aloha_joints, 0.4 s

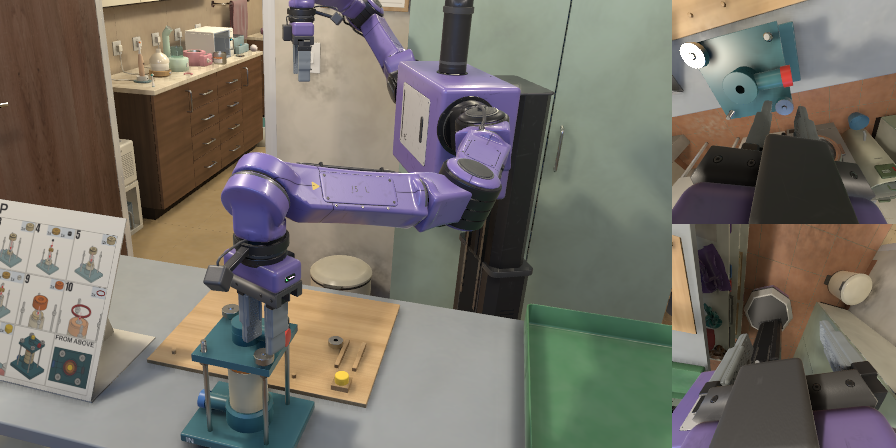R joints 159 56 58 116 89 126 -171, 360 -224 399, 0 0 -100, 0 -100 0, 94. L joints 81 67 116 54 -58 -127 -109, 516 620 204, 0 0 -100, -66 75 0, 33. Torso joints 794. Base. Camera 552 1303 676, -17 -90 -41, -98 18 3
[1.409, 1.176, 2.027, 0.941, -1.013, -2.222, -1.903, 0.35, 2.773, 0.982, 1.015, 2.028, 1.547, 2.201, -2.982, 1.00, 0.794, 0.000, 0.000, 0.000]

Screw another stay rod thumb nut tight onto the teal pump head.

[1.469, 1.408, 1.908, 1.446, -0.811, -2.258, -1.138, 0.35, 2.772, 0.981, 1.015, 2.027, 1.547, 2.201, -2.983, 1.00, 0.794, 0.000, 0.000, 0.000]
